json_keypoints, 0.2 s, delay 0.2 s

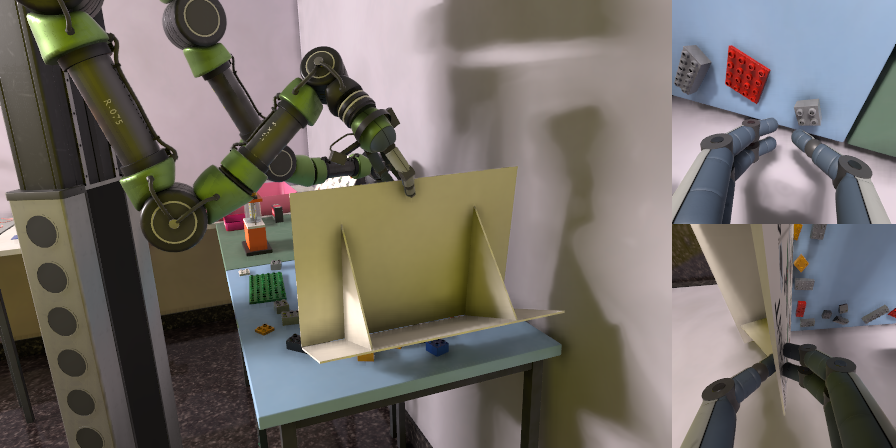R 558 -62 336, 44 22 -87, -45 89 0, 0, tips 0 -11 144, 12 6 146, -12 3 144. L 521 588 70, 41 -15 -90, -37 88 -32, 15, tips 0 17 145, 12 -15 146, -12 -15 146. Base. Camera 569 -863 492, -16 95 -26, 99 15 -6
{"right": {"points": [505.2, -88.9, 440.7, 562.6, -71.0, 336.4, 553.5, -53.1, 336.4], "thumb": [0.0, -10.7, 144.1], "index": [11.5, 6.2, 145.7], "middle": [-11.5, 3.4, 144.4]}, "left": {"points": [472.0, 606.1, 178.2, 514.5, 602.9, 64.6, 527.3, 572.4, 75.6], "thumb": [0.0, 16.9, 145.2], "index": [11.5, -15.1, 146.5], "middle": [-11.5, -15.1, 146.5]}, "base": [0.0, 0.0, 0.000]}

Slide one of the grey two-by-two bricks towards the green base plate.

{"right": {"points": [504.9, -88.8, 441.3, 562.5, -70.9, 337.0, 553.4, -53.1, 337.0], "thumb": [0.0, -0.4, 139.8], "index": [11.5, -2.6, 141.8], "middle": [-11.5, -6.2, 139.6]}, "left": {"points": [467.0, 608.7, 153.8, 509.4, 605.6, 40.2, 522.3, 574.7, 51.3], "thumb": [0.0, 17.1, 145.3], "index": [11.5, -15.6, 146.1], "middle": [-11.5, -15.6, 146.1]}}
